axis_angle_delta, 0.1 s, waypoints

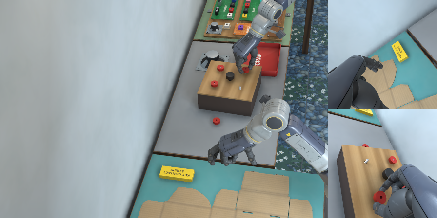R 490 -155 101, 0 0 -100, 80 61 -1, 11, tips 15 28 124, 15 65 125, 6 45 63, -10 42 56, -22 42 51. L 501 358 163, 0 0 -100, -100 0 0, 96, tips 15 12 123, 23 -106 124, 6 -106 125, -10 -40 66, -21 -39 60. Base. Camera 424 1342 1288, 19 -71 -67, -98 -17 -10

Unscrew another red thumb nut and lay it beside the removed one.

right position: 0.0 0.0 0.0; rotation: 0.00 0.00 1.00 33.2; gripper: 0.0; thumb: 0.1 1.2 -0.3; index: 0.2 -1.4 -0.4; middle: 0.0 0.0 0.0; ring: 0.0 0.2 -0.1; little: 0.1 -0.1 0.0
left position: 0.0 0.0 0.0; rotation: 0.61 -0.79 0.03 0.1; thumb: 0.0 0.0 0.0; index: 0.0 0.0 0.0; middle: 0.0 0.0 0.0; ring: 0.0 0.0 0.0; little: 0.0 0.0 0.0
base: 0.0 0.0 0.0
